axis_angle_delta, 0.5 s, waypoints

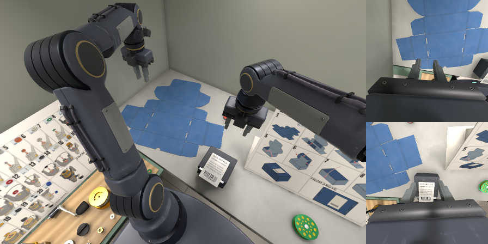R 396 61 226, 10 2 -100, 10 -100 -1, 53. L 411 487 256, 0 0 -100, 10 -100 0, 30. Base. Head 33 52. Camera 35 42 666, 52 33 -79, 54 -84 0

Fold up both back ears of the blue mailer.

right position: 9.6 8.3 -7.5; rotation: 0.12 -0.78 0.62 9.9; gripper: 0.0
left position: 2.2 6.0 -9.3; rotation: -0.01 -0.04 1.00 6.2; gripper: 0.0
base: 0.0 0.0 0.0
